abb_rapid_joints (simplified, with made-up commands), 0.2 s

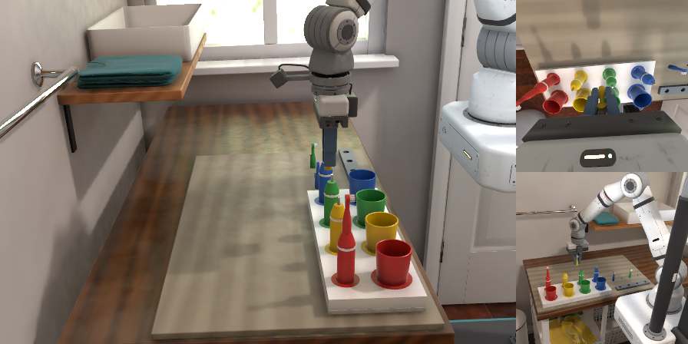R joints -34 28 108 0 44 34, 483 281 185, 1 0 -100, 0 -100 0, 13. Torso joints 564. Base. Camera 606 1225 570, 0 -92 -40, -100 1 -4
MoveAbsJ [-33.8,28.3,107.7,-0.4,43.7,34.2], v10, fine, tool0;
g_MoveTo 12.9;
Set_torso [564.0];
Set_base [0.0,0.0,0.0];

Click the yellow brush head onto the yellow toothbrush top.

MoveAbsJ [-37.8,31.6,101.9,-0.1,46.2,38.0], v300, fine, tool0;
g_MoveTo 0.0;
Set_base [0.1,0.0,0.0];
